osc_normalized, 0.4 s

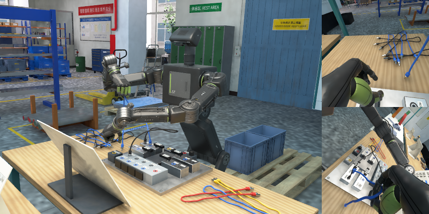R 414 -111 293, 0 0 -100, 0 100 0, 0, tips 16 40 106, 19 49 108, 6 45 63, -10 43 56, -22 42 51. L 526 -35 109, -44 -21 -87, -43 90 0, 15, tips 15 -26 124, 15 -68 126, 7 -44 74, -10 -40 66, -22 -39 60. Base. Camera 1358 1113 612, -69 -69 -23, -71 70 3

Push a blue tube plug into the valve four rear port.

[-0.103, -0.027, -0.011, 0.000, 0.000, 0.000, 1.00, 0.000, 0.000, 0.000, 0.000, 0.000, 0.000, 0.000, 0.000, 0.000, 0.000, 0.000, 0.000, 0.000, 0.000, 0.000, -0.002, -0.002, 0.001, 0.000, 0.000, 0.000, 0.68, 0.000, 0.000, 0.000, 0.000, 0.000, 0.000, 0.000, 0.000, 0.000, 0.000, 0.000, 0.000, 0.000, 0.000, 0.000, 0.000, 0.000, 0.000]
